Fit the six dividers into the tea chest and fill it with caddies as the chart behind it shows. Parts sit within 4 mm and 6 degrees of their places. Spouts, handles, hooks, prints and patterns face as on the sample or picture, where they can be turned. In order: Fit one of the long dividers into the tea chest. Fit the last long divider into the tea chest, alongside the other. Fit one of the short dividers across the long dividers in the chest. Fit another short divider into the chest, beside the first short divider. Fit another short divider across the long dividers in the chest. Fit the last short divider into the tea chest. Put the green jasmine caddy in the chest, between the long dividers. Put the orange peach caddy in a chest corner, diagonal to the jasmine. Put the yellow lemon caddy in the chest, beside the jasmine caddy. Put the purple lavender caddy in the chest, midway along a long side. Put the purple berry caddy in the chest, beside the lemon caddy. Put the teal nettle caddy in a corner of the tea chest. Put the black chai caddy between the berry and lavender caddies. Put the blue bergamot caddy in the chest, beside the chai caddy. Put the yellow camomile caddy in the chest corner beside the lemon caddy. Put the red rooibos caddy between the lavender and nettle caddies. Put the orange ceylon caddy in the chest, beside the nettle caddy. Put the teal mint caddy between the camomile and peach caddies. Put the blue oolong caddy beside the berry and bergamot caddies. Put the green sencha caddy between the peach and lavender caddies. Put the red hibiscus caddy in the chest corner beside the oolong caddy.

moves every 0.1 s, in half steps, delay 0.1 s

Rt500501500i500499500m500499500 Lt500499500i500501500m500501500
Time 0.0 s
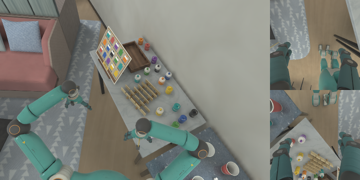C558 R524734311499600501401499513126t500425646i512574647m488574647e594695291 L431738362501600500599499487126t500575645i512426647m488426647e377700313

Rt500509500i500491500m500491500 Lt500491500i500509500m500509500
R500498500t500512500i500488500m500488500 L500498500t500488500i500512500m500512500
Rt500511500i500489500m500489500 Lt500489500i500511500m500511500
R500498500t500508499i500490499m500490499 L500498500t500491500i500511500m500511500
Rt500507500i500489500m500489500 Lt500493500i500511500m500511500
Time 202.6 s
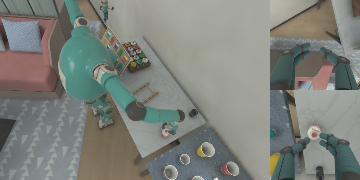C558 R582769340500600500451500587024t500478645i512520647m488520647e516676329 L450748603500600500502500400025t500522646i512480647m488480647e385672570

R505528496
R503538495
R502538496t500504500i500496500m500496500
R501530498t500505500i500495500m500495500
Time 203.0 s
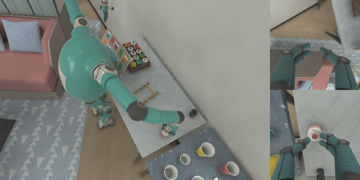C558 R582774340500600500451500587024t500478645i512520647m488520647e518678330 L450748603500600500502500400025t500522646i512480647m488480647e385672570

R500520500m500495500
Rt500505500i500495500m500495500
R500502500t500505500i500495500m500495500
Rt500502500i500495500m500495500
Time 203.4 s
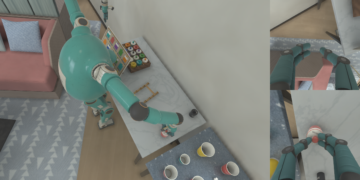C558 R583778340500600500451500587015t500483645i512515647m488515647e520679331 L450748603500600500502500400025t500522646i512480647m488480647e385672570

Rt500499500i500495500m500495500
Ri500500499m500495500
Rm500495500
Ri500501500m500494500
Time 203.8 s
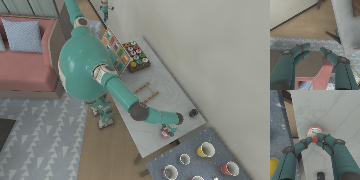C558 R583778340500600500451500587011t500483646i512513647m488510647e520679330 L450749603500600500502500400025t500522646i512480647m488480647e385672570

Rt500503499i500498500m500499499
Rt500508497i500495499m500497498
R501502498t500511496i500492497m500494496
R500496500t500508497i500494498m500495498
R499476502m500495498
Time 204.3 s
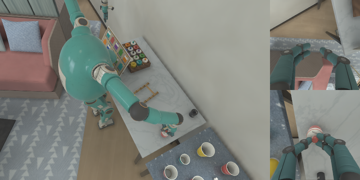C558 R583778339500600500451500587008t500485645i512512646m488508646e520679331 L450749603499600500502500400025t500522646i512480647m488480647e385672570

R499454511i500494498
R494442537
R486444570500498500500t500508497i500493497m500494498
R482456599t500509497i500492497
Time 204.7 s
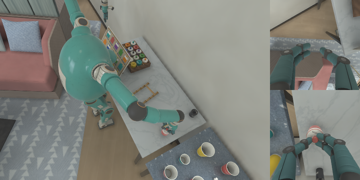C558 R582770343500600500451500587008t500485645i512512646m488508646e517676329 L450748603500600500502500400025t500522646i512480647m488480647e385672570

R478470617500496500500t500510496i500491496m500493497
R473480626i500491497
R470482627502496501500
R469484626502494501500
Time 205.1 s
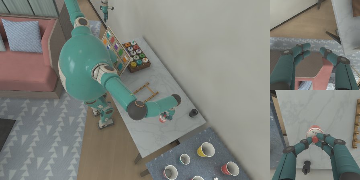C558 R578763363501600499449501586007t500485645i512512646m488507646e518675330 L450748603500600500502500400025t500522646i512480647m488480647e385672570

R467484625502492501500e542506531 Le500502500
R467484625502492501500
R465482624500492500500
R462484622500492500500
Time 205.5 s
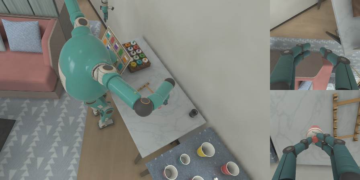C558 R570759393500600500444500583007t500485645i512512646m488507646e527677337 L450748603499600500502500400025t500522646i512480647m488480647e385672570

R461484624502492501500
R460484621502492501500
R458484620502492501500e558504584
R455482621502492501500
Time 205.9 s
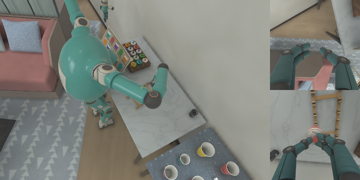C558 R561756420500600500439500579007t500485645i512512647m488507646e540680350 L450748603500600500502500400025t500522646i512480647m488480647e385672570

R454482620500492500500
R452486619500494500500
R452484619502492501500e534500612
R450484618502492501500e526496615
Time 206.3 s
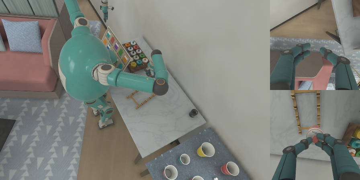C558 R551752445500600500435500576007t500485645i512512647m488507646e551681371 L450748603499600500502500400025t500522646i512480647m488480647e385672570

R446482616502492501500e517496619
R445488615502492501500e507502621
R445486615502492501500e496500622
R440492615502492501500e486502623
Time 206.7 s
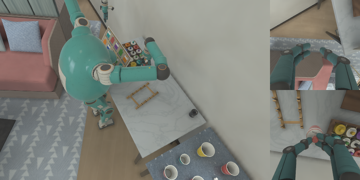C558 R540749470499600501430499572007t500485645i512512647m488507646e555680397 L450748603499600500502500400025t500522646i512480647m488480647e385672570

R438496614502492501500e478504621
R438496614503492499500e467504620
R437498614503492499500i500491496m500495498e456506615
R435500613502492501500e446508612
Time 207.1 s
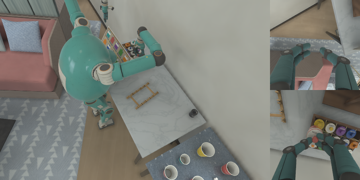C558 R527747495499600501426498568007t500485645i512512647m488507646e550681424 L450749603499600500502500400025t500522646i512480647m488480647e385672570

R434500610502492501500e437508609
R432502609502494501500e428510604
R430498610503494499500
R428500609503494499500
